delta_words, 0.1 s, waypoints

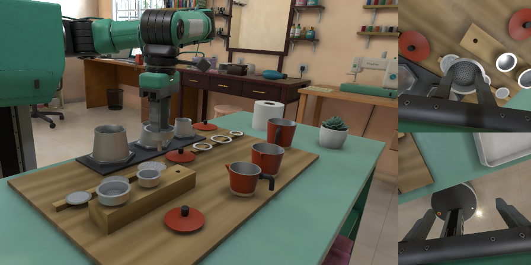R -521 70 497, 0 100 0, -74 0 -67, 110. L -77 188 613, 0 100 0, -28 0 -96, 39. Base. Camera 337, 2 31 95, 100 -6 0

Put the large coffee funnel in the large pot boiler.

R near 1 tipaway 0 L left 26 up 7 away 16 tipaway 0 open 4 B500500500
